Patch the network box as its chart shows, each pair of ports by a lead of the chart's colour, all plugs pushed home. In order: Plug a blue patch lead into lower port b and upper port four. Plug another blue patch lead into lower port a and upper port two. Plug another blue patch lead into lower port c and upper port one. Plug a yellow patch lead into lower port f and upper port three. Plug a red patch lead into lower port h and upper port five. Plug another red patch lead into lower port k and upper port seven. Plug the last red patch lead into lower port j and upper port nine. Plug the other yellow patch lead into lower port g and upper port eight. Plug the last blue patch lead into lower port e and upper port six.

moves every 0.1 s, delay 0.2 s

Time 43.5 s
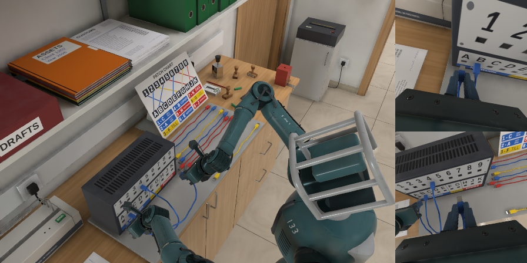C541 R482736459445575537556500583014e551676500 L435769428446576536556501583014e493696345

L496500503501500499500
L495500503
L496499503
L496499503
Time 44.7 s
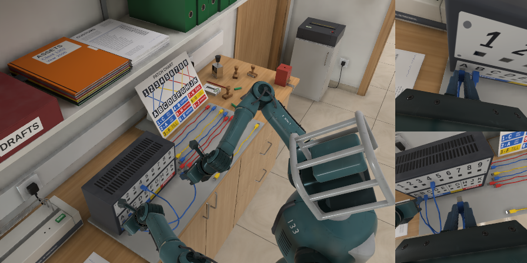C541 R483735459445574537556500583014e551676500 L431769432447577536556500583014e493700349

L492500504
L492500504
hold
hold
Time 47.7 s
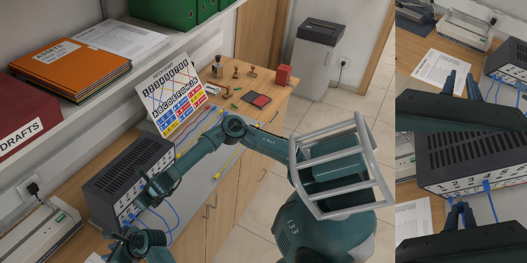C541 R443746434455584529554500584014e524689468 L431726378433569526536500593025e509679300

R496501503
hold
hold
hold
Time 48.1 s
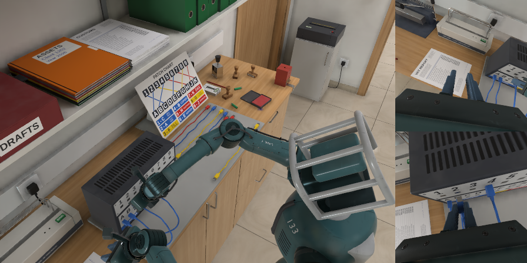C541 R440749437455584529554500584014e523692467 L431726378433569526536500593025e509679300

R499499501
R497498501499500500500
R496498501
R495499502
R495500503
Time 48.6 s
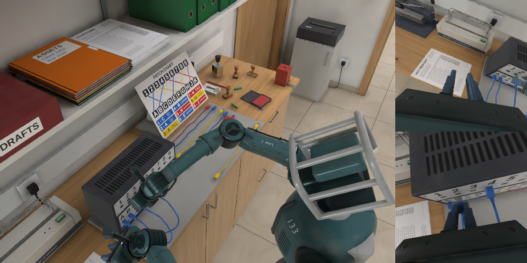C541 R439748437455584529554501584014e523692467 L431726378433569526536500593025e509679300

R495500503
R495500503
R495499504
R494499505
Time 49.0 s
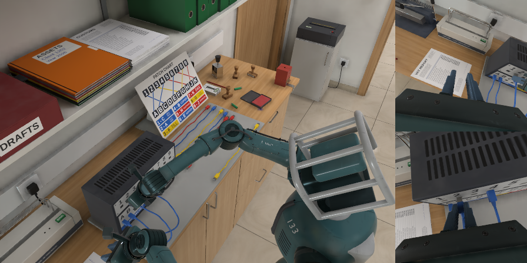C541 R437748438455585528554501584014e523693466 L431726378433569526536500593025e509679301

R493499505
R493499505
R491500507
R490500508
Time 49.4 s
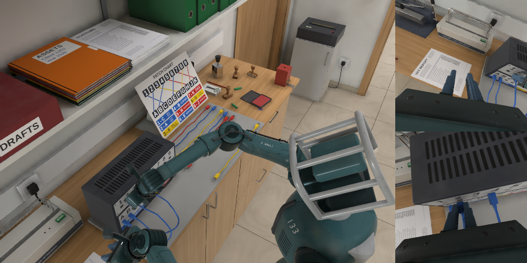C541 R436748439456585528554501584014e522694465 L431726378433569526536500593025e509679300

R489500508
R491500507
hold
hold
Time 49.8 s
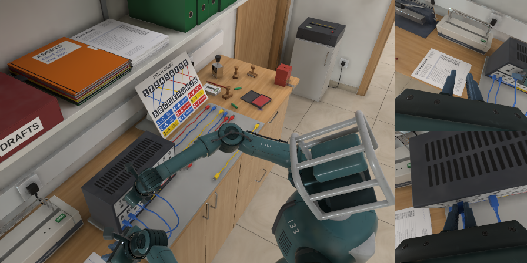C541 R435748439456586528554501584014e522695465 L432726378432569526536500593025e509679300

R494500505
R496500503501500502511
R497500503
hold
hold
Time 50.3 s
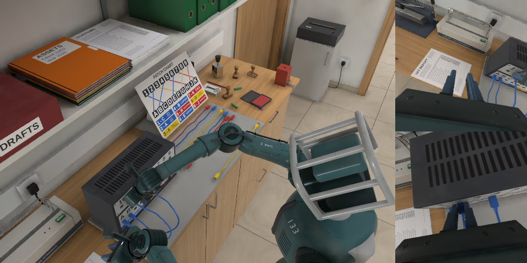C541 R434748440456585528554501584020e522694465 L431726378433569526536500593025e509679300

R499498501
R503490499 L500500500500496499500
R509480495 L500500500500492499500
R519469493500501500500 L502499500500487500500
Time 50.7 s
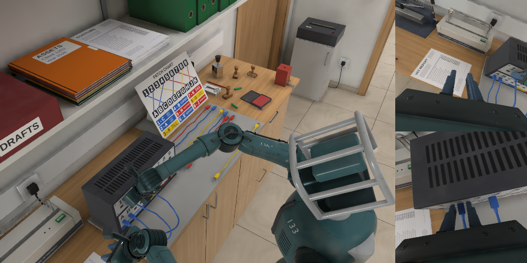C541 R435748440455585528554501584025e522694465 L431726378433569526536500593025e509679300

R527462495500503500500 L506499500500481499500
R535466507500508500500 L516500502499477497500
R542478521500512500500 L524500503499476495500e499483527
R545488531501515500500 L530500503500476493500e501483527
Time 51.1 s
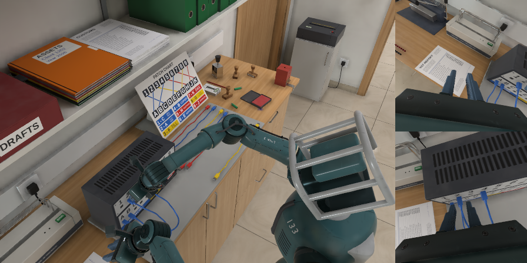C541 R442735437455585529556501583025e526686468 L432726378430570512517500599025e507676306

R545494536501517500500e523484530 L533500503501477492500
R544497538500517500500e525486530 L534501503502477492500
R544498538500517499500 L534501503502477493500
R543498537501517499500 L532501503503478493500
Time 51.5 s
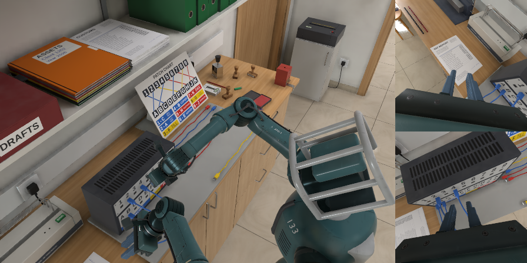C541 R461728449461584539572501569025e535677481 L445726379437577488481500598025e507669317

R539498534501516499500 L529501503503480493500
R530499526501512499500 L522501502502485495500
R520500517500508499500 L514501501502490497500
R510500508 L507501500501495498500
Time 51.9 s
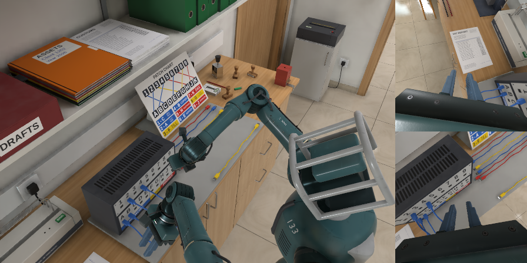C541 R479727465472584547587501550025e546674494 L459727380452583472449499586025e508666324

hold
L500500500
hold
hold
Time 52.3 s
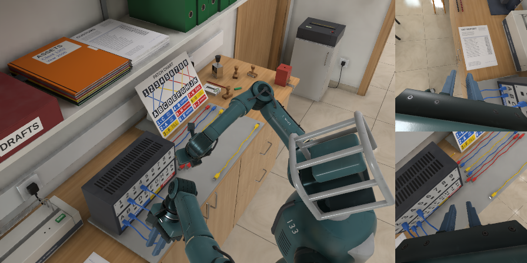C541 R485727470476584549590501544025e550674497 L463727380457585469441500581025e508665326

B500498499
B501495498
B502492496
B503489495
B503486493
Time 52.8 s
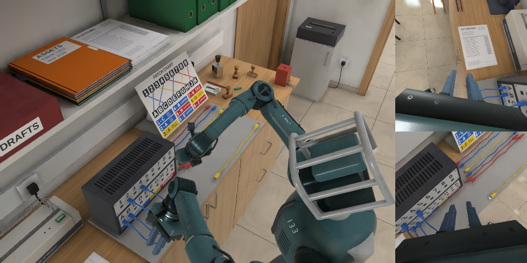C541 R485727471476584549590500543025e550674498 L463727382457585470442500581025e508665327

B503483492
B504480490
B505477489
B505474488
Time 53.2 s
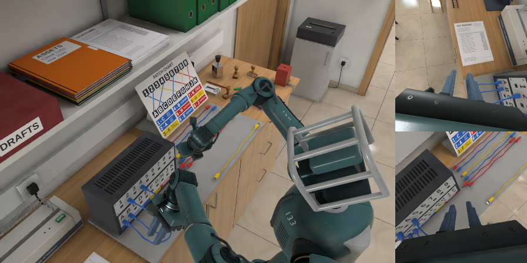C541 R487727479477584550591500542025e552674505 L463727390457585470443500582025e507665335

B506472487
B506471486
B506469485
B507467484
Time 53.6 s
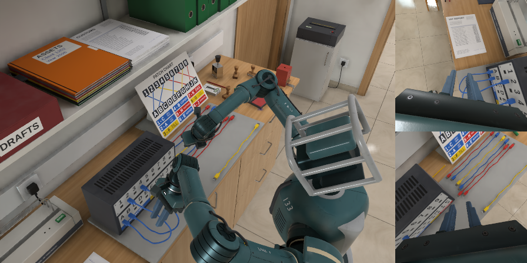C541 R491727495479584550592500538025e557674518 L464727407456585472447500585025e505666350

B507465483
B507463483
B508462482
B508462482
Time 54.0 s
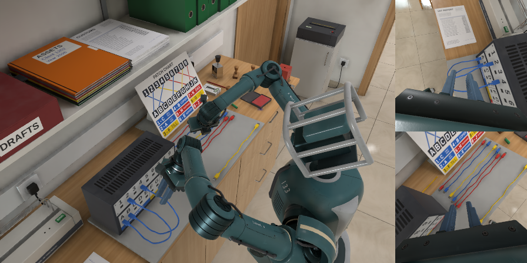C541 R497727514481584551594500534025e564674535 L465727428454585474451500587025e504665369

B508462482
B507462482
B507462481
B508462482
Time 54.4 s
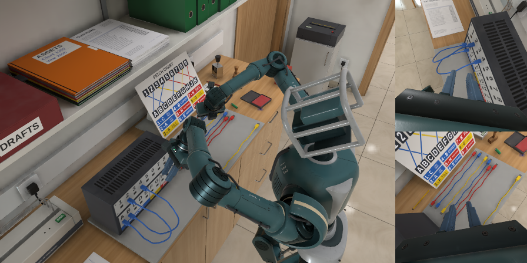C541 R505727537484584552596500528025e573674553 L469727453453585477456500590025e504665392

B508462482
B507464483
B507465483
B507466484
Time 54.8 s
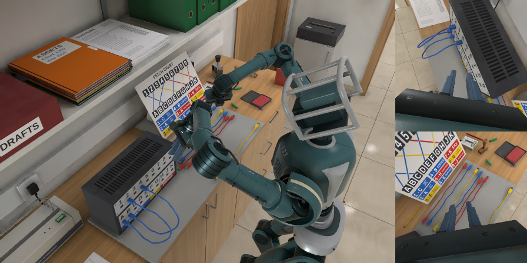C541 R514727559487584553597500523025e584674572 L473727477452585479461500592025e505665414

R500500500 B507467484
B506470486
B506472487
B505474488
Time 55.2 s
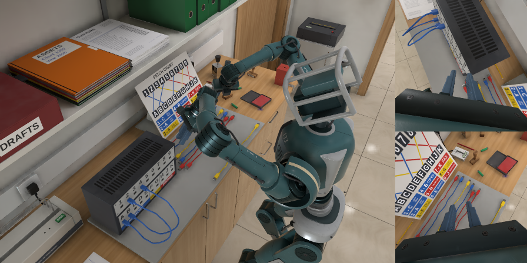C541 R524727579490584554598500518025e594674587 L479727499451585482466500594025e507665434

B505476488
B504480490
B504483492
B503485493
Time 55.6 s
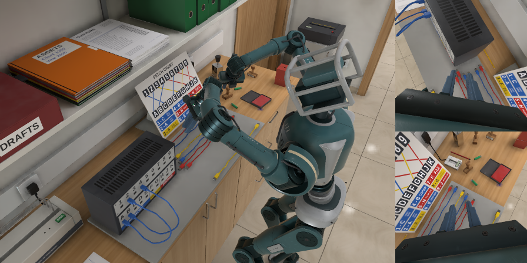C541 R532727593492584554599500514025e602674599 L484727515450585484469500595025e510665449

B502488494
L500500500 B502491496
B501495497
hold
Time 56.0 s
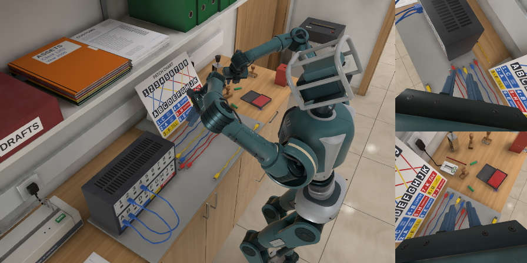C541 R537727602493584554599500512025e607674606 L487727524450585485471500596025e511665458

hold
hold
hold
hold
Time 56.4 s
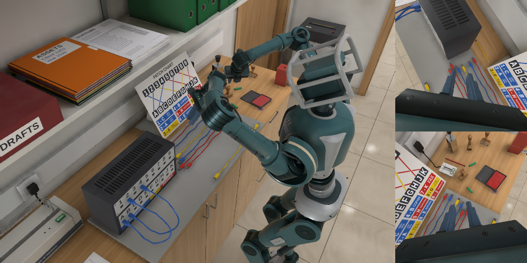C541 R538727603494584554599500511025e608674607 L487727526450585485472500596025e512666460

hold
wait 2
R494510503500504500500 L495510504500495501500
R488521506500510500500 L490521508500490502500
R480533509500515500500 L484534514499485503500
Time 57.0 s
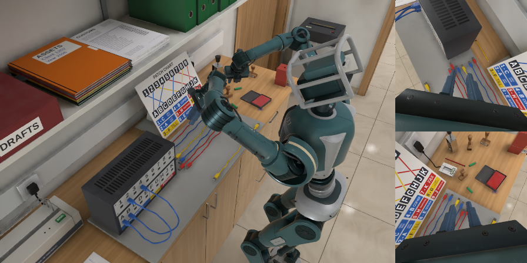C541 R538727603494584554599500511025e608674607 L487727526449585485471500596025e512666460

R475541511500519501500 L480541517498481504500
R473545512500521501500 L478546519498479504500
R473546513499522501500 L477547518498478504500
R475543511500520501500 L479545517498479504500
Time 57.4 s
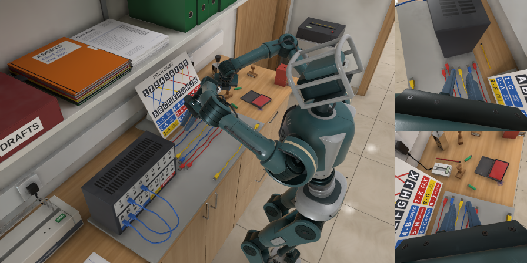C541 R528743607507584554599501486025e596681604 L480743532451582471448500586025e510673474

R477540510500518501500 L480541516498481504500
R479536509500516501500 L483536514498484504500
R482531508500514501500 L486532512498486503500e514552532
R487526506501510501500 L490527508499490502500e515548525
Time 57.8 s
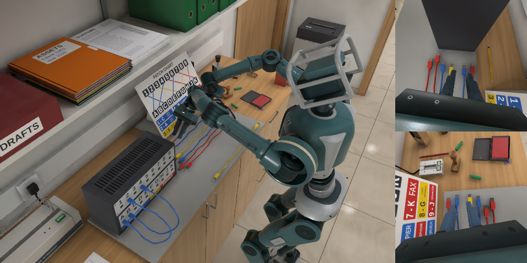C541 R518761612522585548590501457025e579696597 L471762540458578454425499566025e512693494

R493521504501505501500e489516487 L494522503499495501500e510533514
R498514502e494507495 L497514502e504518506
R499506500500500501500 L499507500
R500505499 L501505500500500500500
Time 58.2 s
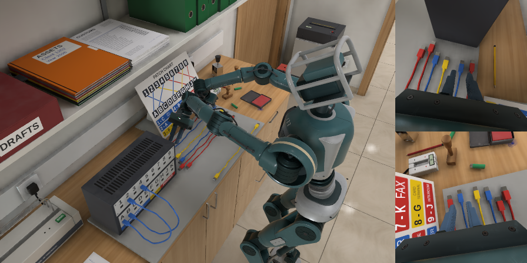C541 R513772614528585546584502445025e571708589 L467772543463577447417498556025e517712505

hold
hold
L500500501
hold
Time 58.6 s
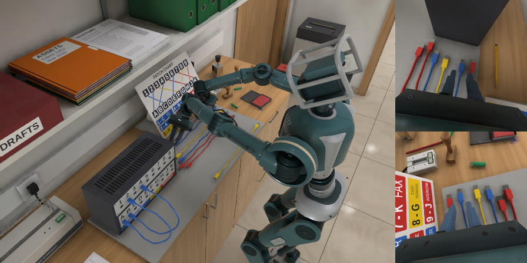C541 R513773614527585546584502446025e570709588 L467774543463577447417498555025e518714505

hold
hold
R504505506 L495504494
R507510512 L491509488
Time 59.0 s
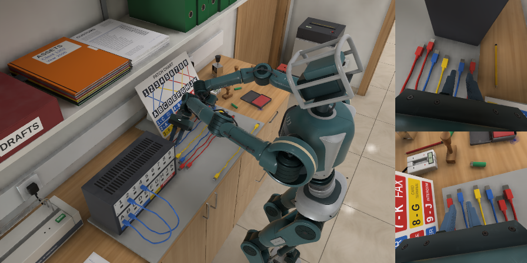C541 R513773614527585546584502446025e571709588 L467774543463577448417498556025e518714506

R507512512 L491511488
R506511510 L493511490500500501500
R504510507 L495510493
R503509504 L497508495
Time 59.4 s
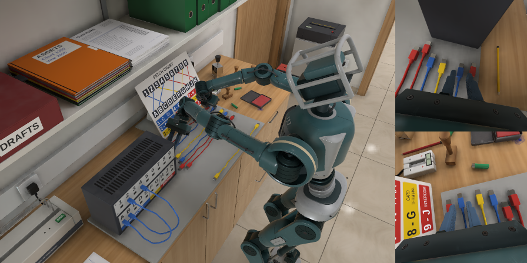C541 R515777618527585545584502445025e572710591 L464778540463577448417498555025e515715503

R502508503 L498508497
R502507502 L499508498
R501504501
hold
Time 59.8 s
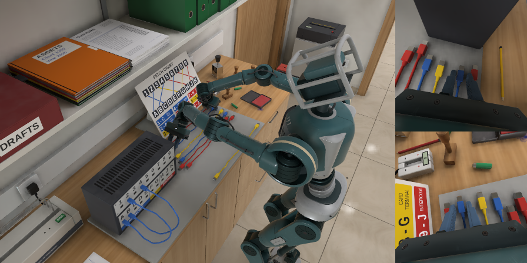C541 R516781620527585546584502446025e573712592 L462782537462576448417497556025e514716501

R500502500500500500475 L500502500500500500475
hold
hold
hold
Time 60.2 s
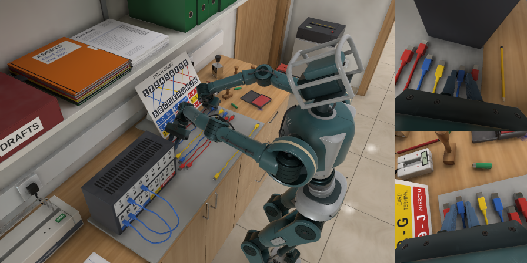C541 R517782620527585546584502445017e573712592 L463782537462576447417497556018e514717501

hold
hold
R499491500 L499490501
R500478500500499500500 L501476503500502500500
R507461500500496499500 L505460506500507500500
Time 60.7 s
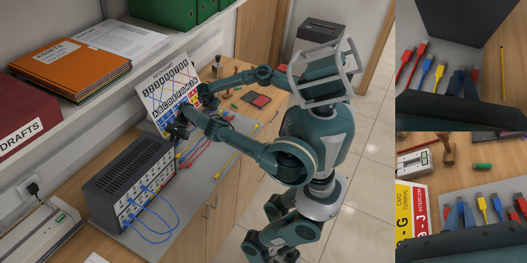C541 R517781620527585546584502446014e573712592 L463782537462576447417497556014e514717501

R515452499501492499500 L509451509499513500500
R521449499501488499500 L513448512499519500500
R525449499501485498500 L516449516498524501500
R527453498502483498500 L519453519498527502500
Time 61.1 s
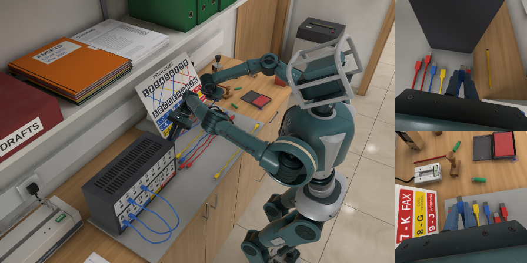C541 R521764620523584549589503454014e579701598 L465764540454576453426497567014e511704497

R529457496502482498500 L523457522498529502500
R529464495502481498500 L525464524499531502500
R527469495503481499500e540476511 L526470525499531502500
R525475494503481499500 L527475525499530502500
